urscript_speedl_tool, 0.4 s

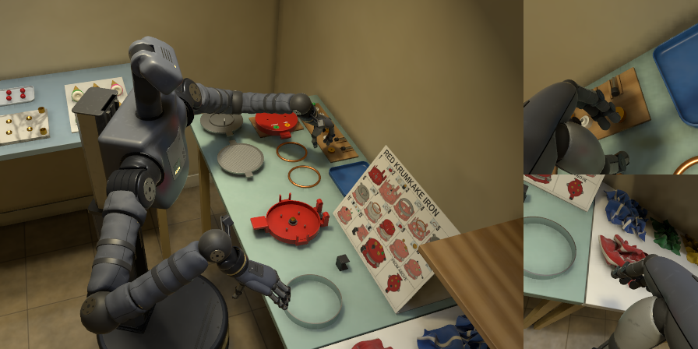R 37 1082 787, 0 100 0, 100 0 -1, 96, tips 15 -12 123, 21 106 124, 4 106 125, -13 107 122, -28 104 102. L 266 1211 1570, -1 100 0, -86 -1 -51, 34, tips 15 -22 124, 24 -72 126, 6 -71 125, -10 -41 66, -22 -39 60. Base. Camera 1295, 2 66 75, 100 -4 0

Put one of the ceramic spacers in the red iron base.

speedl(in_tool([0.000, 0.000, 0.000, 0.00, 0.00, 0.00]), a=5) # right
rq_move(0) # right
set_thumb([0.000, 0.000, 0.000]) # right
set_index([0.000, 0.000, 0.000]) # right
set_middle([0.000, 0.000, 0.000]) # right
set_ring([0.000, 0.000, 0.000]) # right
set_little([0.000, 0.000, 0.000]) # right
speedl(in_tool([-0.144, -0.171, -0.003, 0.01, 0.02, -0.36]), a=5) # left
rq_move(165) # left
set_thumb([0.000, 0.000, 0.000]) # left
set_index([0.000, 0.000, 0.000]) # left
set_middle([0.000, 0.000, 0.000]) # left
set_ring([0.000, 0.000, 0.000]) # left
set_little([0.000, 0.000, 0.000]) # left
set_base([0.000, 0.000, 0.000])
